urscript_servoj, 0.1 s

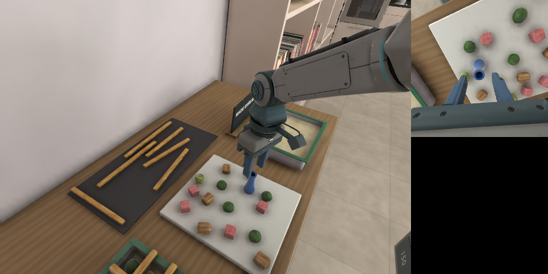R joints -33 38 -55 105 38 56 -18, 546 -58 106, 0 0 -100, 34 94 0, 44. Torso joints 544. Base. Camera 458 387 537, 37 -70 -62, -87 -49 4
servoj([-0.5777, 0.6719, -0.9555, 1.8402, 0.6574, 0.9838, -0.3145])
rq_move(153)
set_torso([0.544])
set_base([0.000, 0.000, 0.0000])

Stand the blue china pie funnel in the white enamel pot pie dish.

servoj([-0.5420, 0.7114, -0.9032, 1.8644, 0.7010, 0.9200, -0.3479])
